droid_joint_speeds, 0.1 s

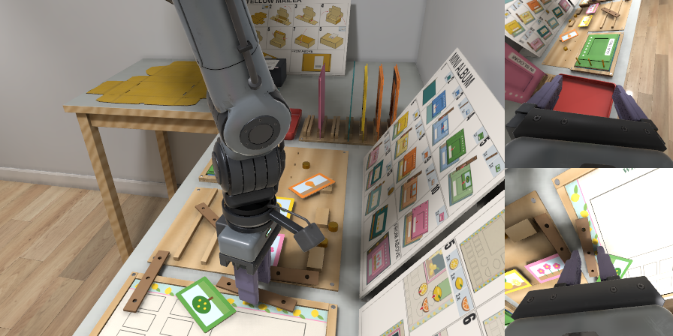R joints -21 71 -51 87 -17 -15 -47, 100 -511 27, 0 0 -100, -77 -64 0, 32. L joints 16 29 -48 70 -59 9 143, 325 57 107, -14 -82 -55, -82 41 -40, 94. Torso joints 774. Base. Camera -50 -876 463, 34 79 -52, 90 -43 -5

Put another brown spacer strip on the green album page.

[0.03, -0.10, -0.02, -0.10, 0.02, -0.04, -0.06, 0.66, 0.00, 0.00, 0.00, 0.00, 0.00, 0.00, 0.00, 0.00, 0.000, 0.000, 0.000, 0.00]
